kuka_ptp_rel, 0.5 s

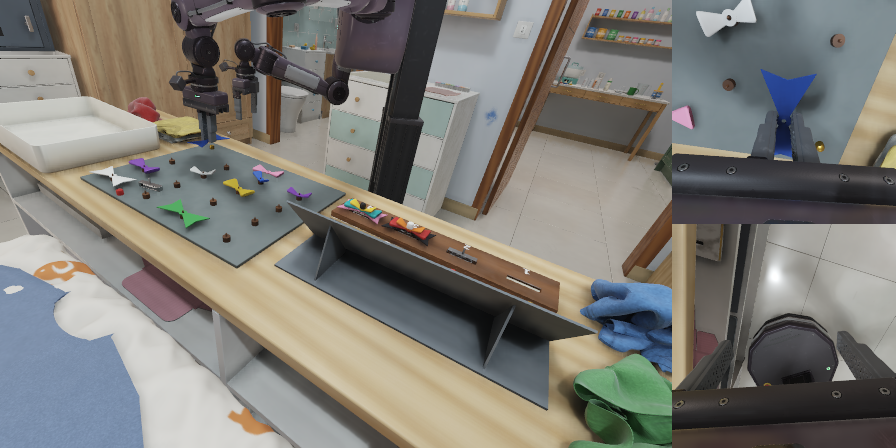R joints 5 0 -19 107 5 -112 30, 442 -111 835, 0 0 -100, -26 -96 0, 110. L joints 84 53 -99 99 -77 -6 18, 468 259 857, 0 0 -100, 88 -47 0, 14. Torso joints 729. Base. Camera 184 1130 1157, -9 -84 -53, -99 3 12

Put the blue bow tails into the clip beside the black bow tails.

R: PTP_REL {A1 0.07, A2 -0.12, A3 0.29, A4 0.03, A5 -0.14, A6 -0.16, A7 -0.15}
L: PTP_REL {A1 1.21, A2 23.31, A3 -3.25, A4 16.03, A5 1.81, A6 -2.65, A7 7.09}
L: GRIP(8.4)
SET_torso({t1 -1.4})
